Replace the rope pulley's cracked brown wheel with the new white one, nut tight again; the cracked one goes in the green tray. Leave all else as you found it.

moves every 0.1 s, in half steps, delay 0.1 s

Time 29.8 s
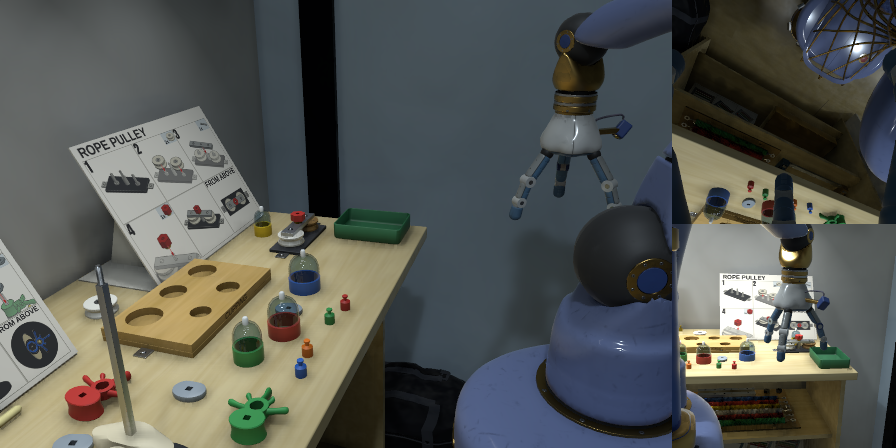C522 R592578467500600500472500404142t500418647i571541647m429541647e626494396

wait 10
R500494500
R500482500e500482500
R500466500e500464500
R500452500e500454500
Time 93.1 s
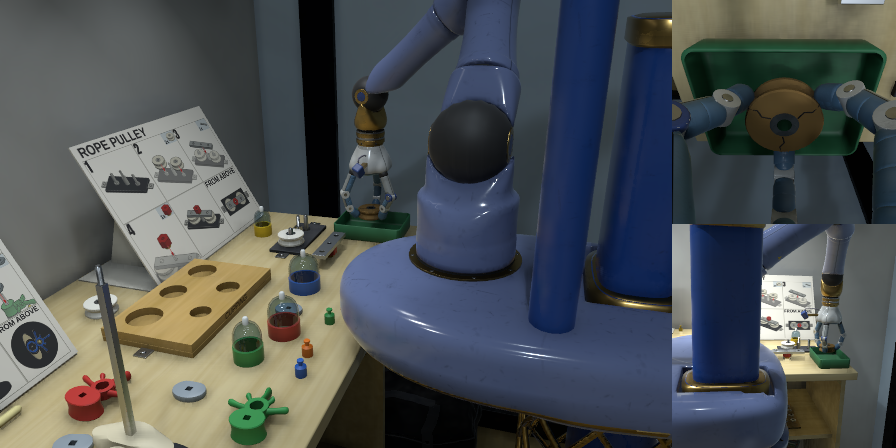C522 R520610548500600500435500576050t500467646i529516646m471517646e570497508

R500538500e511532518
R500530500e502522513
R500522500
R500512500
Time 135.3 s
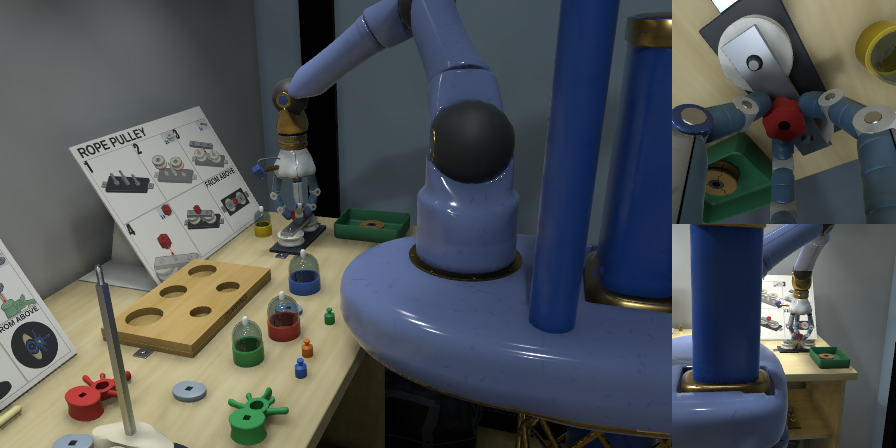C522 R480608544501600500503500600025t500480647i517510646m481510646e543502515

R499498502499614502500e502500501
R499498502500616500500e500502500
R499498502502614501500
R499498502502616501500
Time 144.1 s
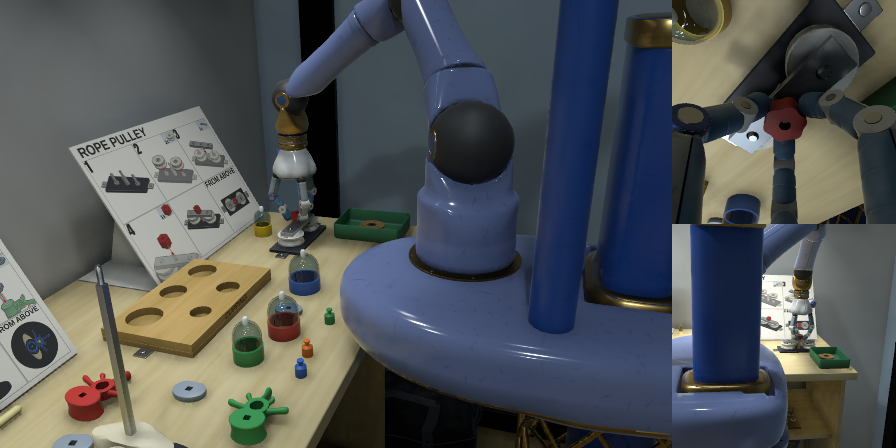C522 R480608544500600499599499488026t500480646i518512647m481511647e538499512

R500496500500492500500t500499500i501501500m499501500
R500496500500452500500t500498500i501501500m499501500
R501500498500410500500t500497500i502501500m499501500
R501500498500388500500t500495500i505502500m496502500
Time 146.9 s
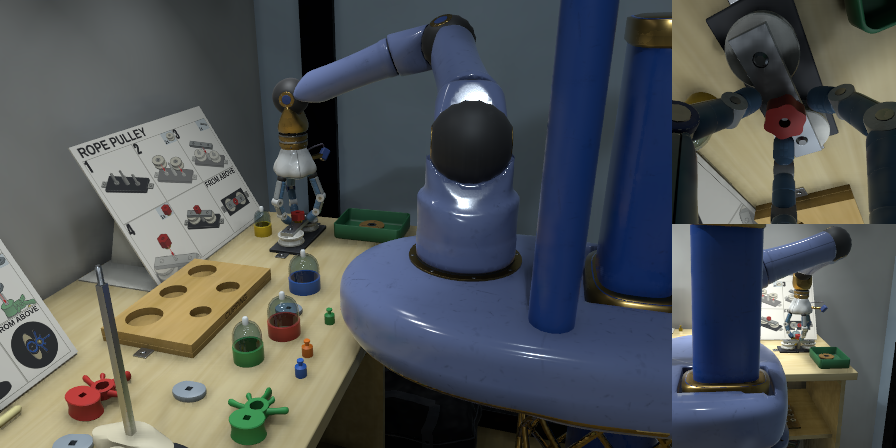C522 R480607544500600500548500412040t500473646i524514647m475514647e554519522

R500500500500392500500t500502501i497498500m504498500
R500500500500432500500t500507501i495497500m508495500
Rt500510500m505497499
Rt500506500i495497500m506497500
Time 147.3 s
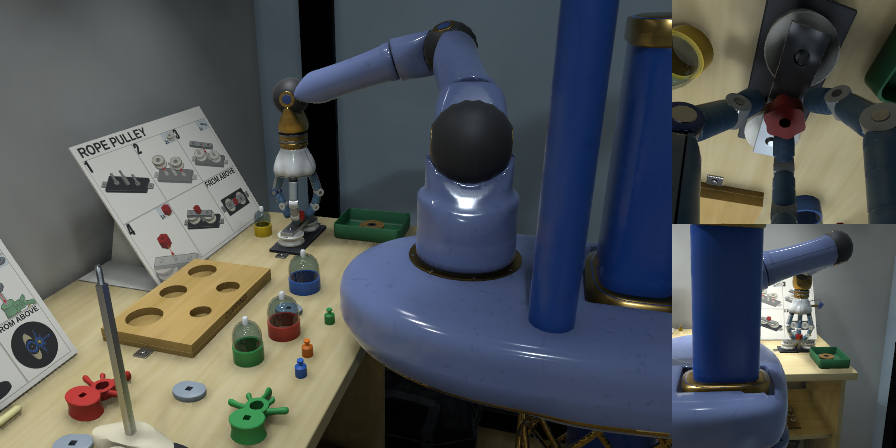C522 R480607544500600499585500448029t500478647i521512647m481511647e555522523

R500500500500508500500t500501499i495497499m502499499
R502500501500548500500t500504498i496498498m505497498
R500500500500590500500t500508496i491495495m509494495
R500500500500612500500t500513495i487493493m514491493
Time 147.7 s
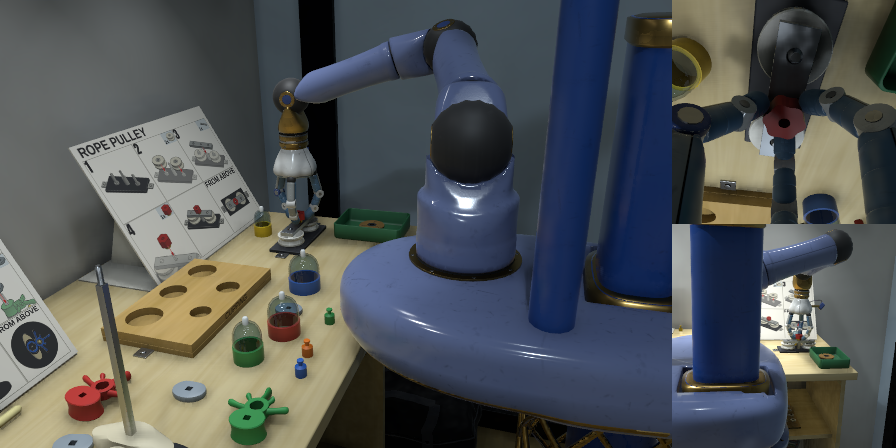C522 R480607544500600500564500423026t500480647i519510647m482511647e555520523

R500500500500614500500i486493494m514490493
R500498500500616500500m513490493
R500498500500616500500i486494494
R500498500499616502500e485468489
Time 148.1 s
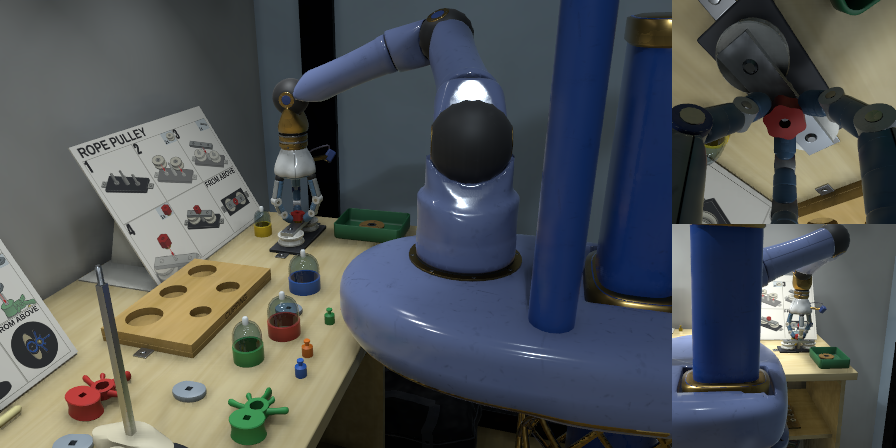C522 R480607544500600500486500401025t500481647i519510647m483511646e552515521

R498498499499614502500
R498498499500616500500
R498498499500616500500
R498498499499616502500
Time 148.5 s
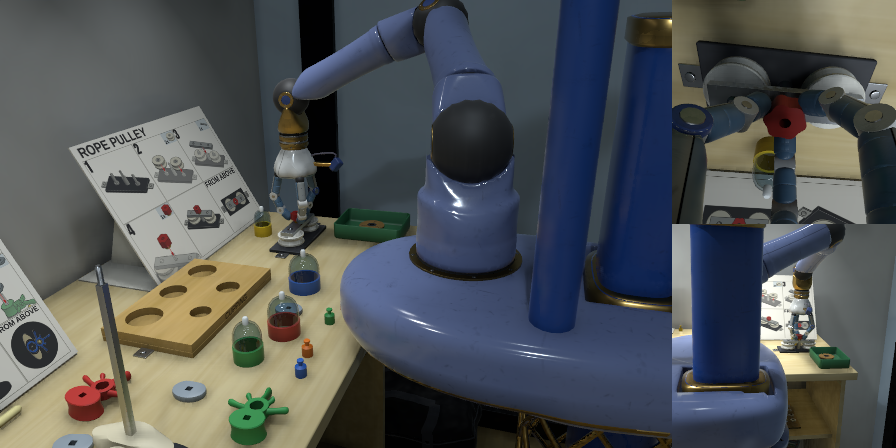C522 R480608544500600500417500444025t500480647i519510647m483511646e549509518

R498498499499616502500m512490493
R498498499500614500500
R498498499500616500500
R498498499501616503500
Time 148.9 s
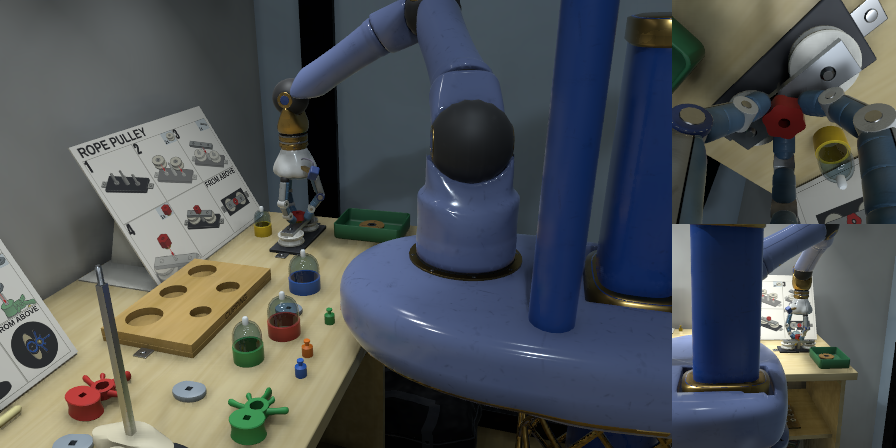C522 R481608544500600500403500523025t500480647i518510646m482510646e545504516

R497498501501616503500e487484489
R497498501499614502500e496498499
R497498501499616502500e503506503
R497498501500616500500e500502500
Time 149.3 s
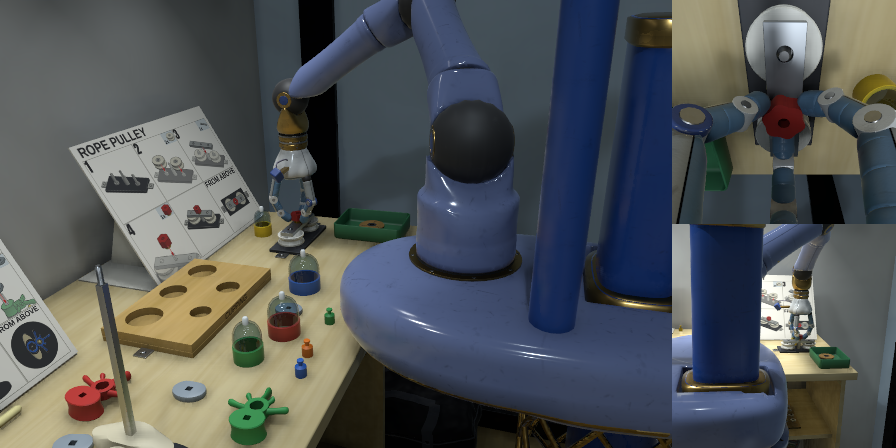C522 R480608544500600500452500588025t500480647i518510646m482510646e543502515

R497498501500616500500e500502500
R497498501502616501500e498498499
R499498502501614503500e500498500
R500498500501614503500e500498500
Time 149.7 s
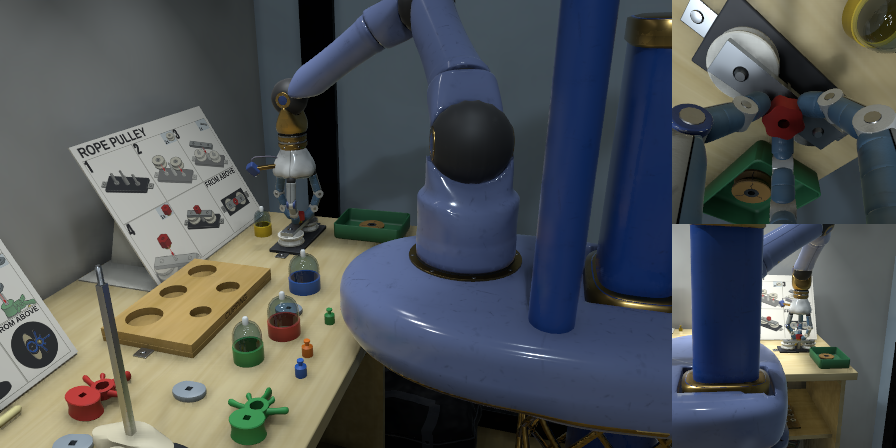C522 R480608544501600500533500594025t500480647i517510646m481510647e543502515

R500498500500616500500e502500501
R500498500500616500500i488494494m513490493e499502502
R500498500500616500500
R500498500502614501500
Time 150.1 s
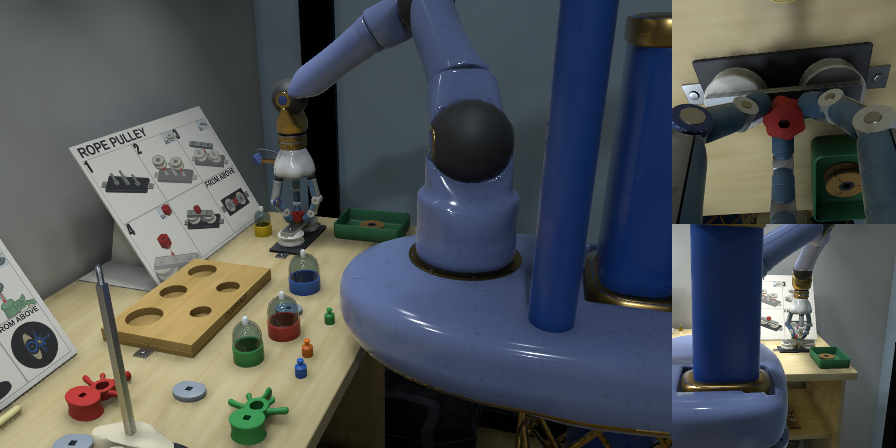C522 R480608544501600499592500539025t500480647i517510646m481510647e542502515

R498498499502608501500
R500498500500568500500
R500498500500528500500
hold
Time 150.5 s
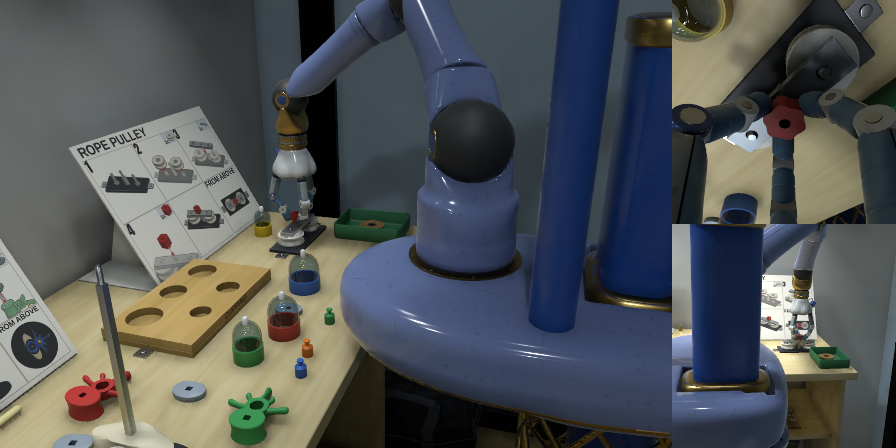C522 R480608544501600499599499488025t500481647i518511646m481510647e539499512

hold
hold
Ri488492494
hold
R500500500
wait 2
Rt500509496i491494496m510492495
Rt500503499i497498499m503497499
Rt500499500i501500500m499500500
R500500500500492500500t500499500i501501500m499501500
R500500500500454500500t500498500i502501500m499501500
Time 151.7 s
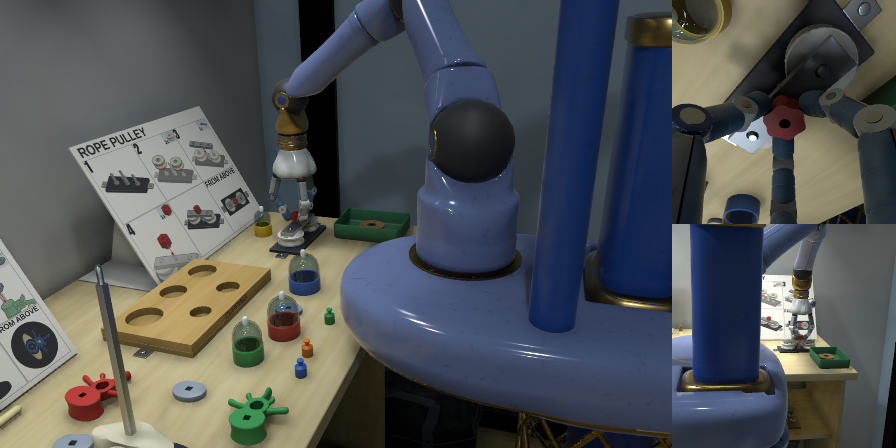C522 R480608544501600500599499488027t500479647i519511647m480511647e539499512

R500500500500416500500t500498500m498501500
R500500500500396500500t500494500i505502500m495503500
R500500500500392500500m495503499
R500500500501390498500i503501500m498502500
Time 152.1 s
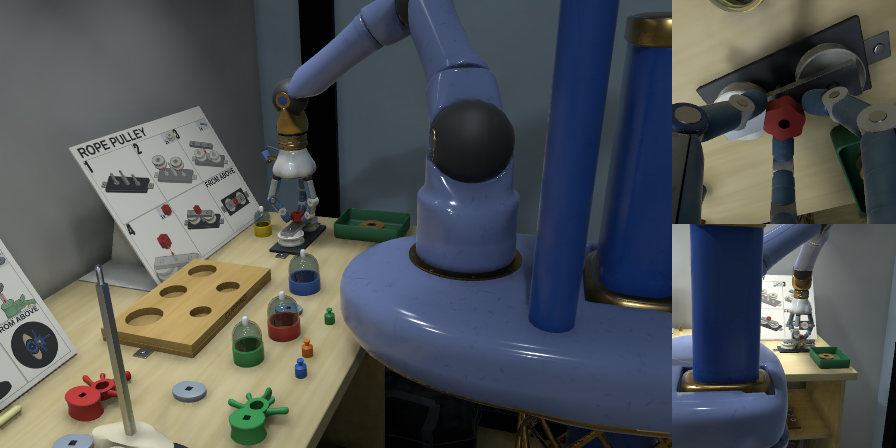C522 R480608544500600500589500546035t500475647i522513647m477512647e543503515

R500500500501390498500m500501500
R500500500500390500500
R502500501498392499500
R503502499499392497500
